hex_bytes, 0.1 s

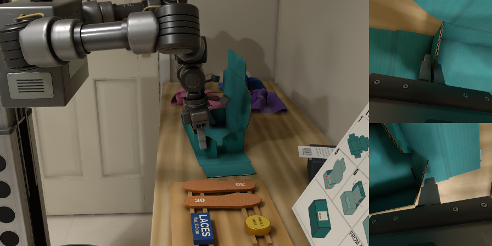R 49 487 1157, 14 99 1, 9 -1 -100, 0. L 93 515 1445, 44 90 4, 9 0 -100, 2. Base. Camera 538, 0 34 94, 100 1 0

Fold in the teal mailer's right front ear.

83C7538047FF7D77FCFF1800800800800800800FFF800800800
